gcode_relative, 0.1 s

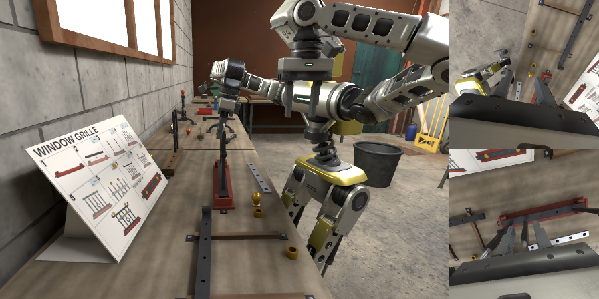R 440 -10 214, 19 -7 -98, -35 -94 0, 38. L 341 260 321, 0 1 -100, 94 -35 0, 46. Base. Camera 729 725 408, -37 -88 -30, -92 38 1

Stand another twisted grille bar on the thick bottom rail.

T1 G91 G1 X7.5 Y-11.9 Z12.2
